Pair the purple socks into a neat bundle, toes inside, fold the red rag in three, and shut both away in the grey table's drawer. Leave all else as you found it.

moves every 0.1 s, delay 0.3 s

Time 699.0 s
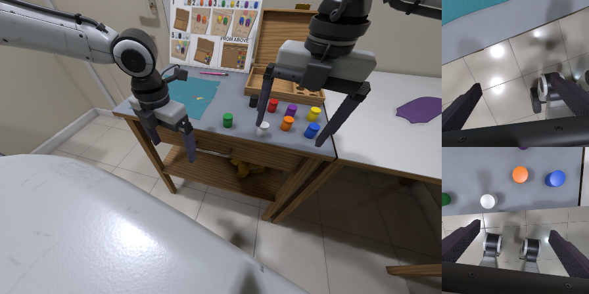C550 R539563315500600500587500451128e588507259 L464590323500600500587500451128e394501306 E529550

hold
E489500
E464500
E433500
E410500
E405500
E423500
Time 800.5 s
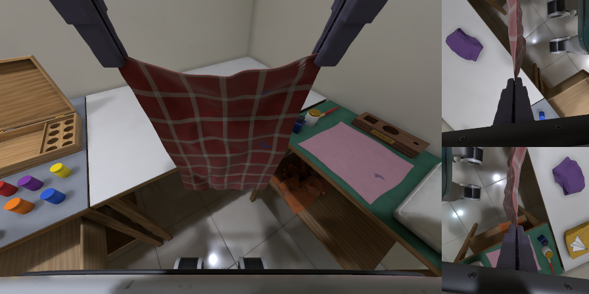C550 R530517300500598517500483598002e596481269 L467517300501599517500517401002e401480268 E500550

B496499582
L500500500500500501500 B496500580
B496500578
B496500577
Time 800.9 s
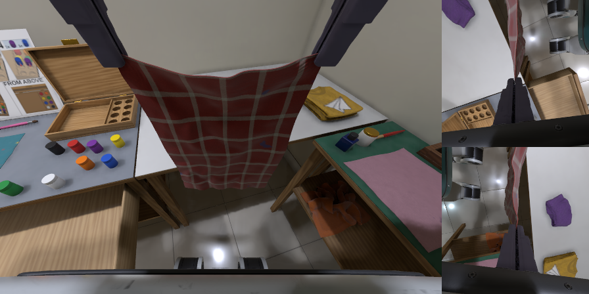C550 R530517300500598517500483598002e595481271 L467517300501599517500517401002e399480265 E500550

B496500575
B497500572
B497499568
B497499565
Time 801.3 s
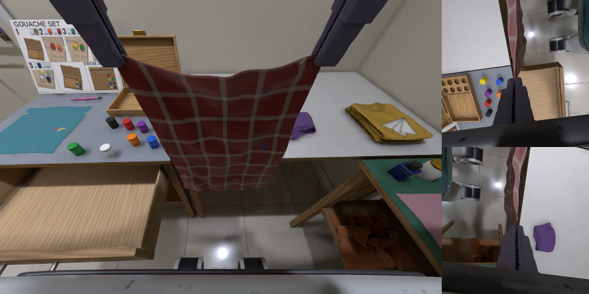C550 R530517300500598517500483598002e596481269 L467517300500599517499517401002e401480268 E500550

L501500500 B497500562
B497500558
B497500554
R501500500 B497500550
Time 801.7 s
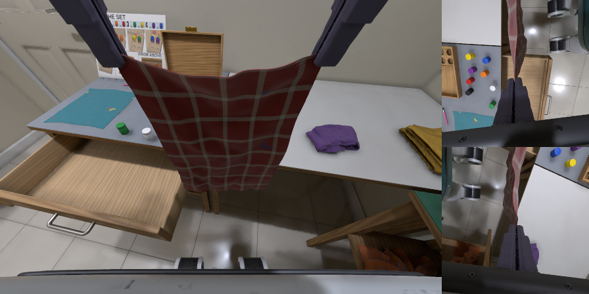C550 R530517300500598517500483598002e596481269 L467517300500599517499517401002e401480268 E500550

B498500545
B498500540
B498500536
B498500531
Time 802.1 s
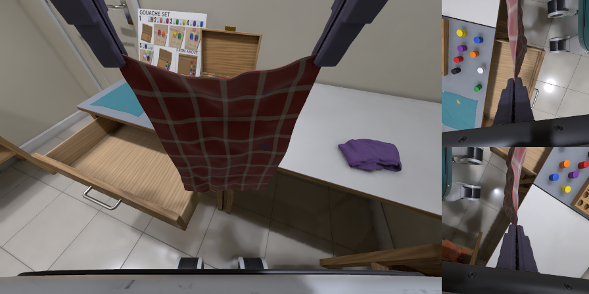C550 R530517300500598517500483598002e596481269 L467517300500599517499517401002e401480269 E500550

B499500526
B499500521
R501500500 L501500501 B499500516
B499500511
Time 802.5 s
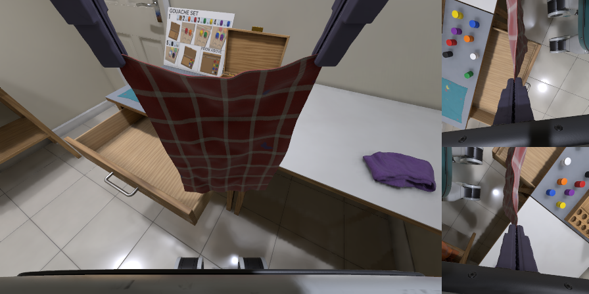C550 R530517300500598517500483598002e596481270 L467517300500599517499517401002e401480268 E500550

hold
hold
hold
hold
